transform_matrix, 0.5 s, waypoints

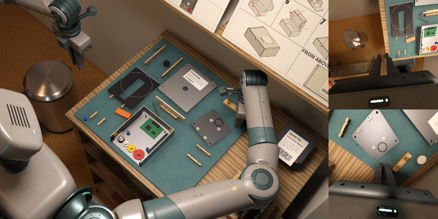R 715 -253 25, 0 0 -100, 86 50 0, 11. L 437 249 186, 0 0 -100, 1 -100 0, 17. Base. Camera -27 -510 1331, 40 32 -86, 67 -74 3
right matrix: -0.505 0.863 0.002 0.715 0.863 0.505 0.002 -0.253 0.001 0.003 -1.000 0.025; gripper: 0.011
left matrix: 1.000 0.005 0.002 0.437 0.005 -1.000 0.001 0.249 0.002 -0.001 -1.000 0.186; gripper: 0.017
base: 0.000 0.000 0.000

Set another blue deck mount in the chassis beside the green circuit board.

right matrix: -0.505 0.863 0.003 0.689 0.863 0.505 0.003 -0.231 0.001 0.003 -1.000 0.050; gripper: 0.000
left matrix: 1.000 0.005 0.002 0.437 0.005 -1.000 0.000 0.249 0.002 0.000 -1.000 0.186
